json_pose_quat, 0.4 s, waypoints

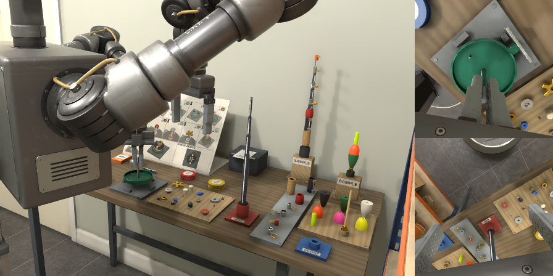R 356 -150 313, 0 0 -100, 0 100 0, 110. L 411 192 82, 0 -1 -100, 83 -56 0, 7. Camera -195 -827 561, 64 71 -31, 75 -66 4
{"right": {"position": [0.356, -0.150, 0.313], "rotation": [0.000, -0.002, -1.000, -0.002], "gripper": 0.110}, "left": {"position": [0.411, 0.192, 0.082], "rotation": [0.003, 0.882, 0.472, -0.002], "gripper": 0.007}}

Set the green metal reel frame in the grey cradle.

{"right": {"position": [0.357, -0.150, 0.313]}, "left": {"position": [0.412, 0.194, 0.059], "rotation": [0.003, 0.880, 0.475, -0.002], "gripper": 0.000}}
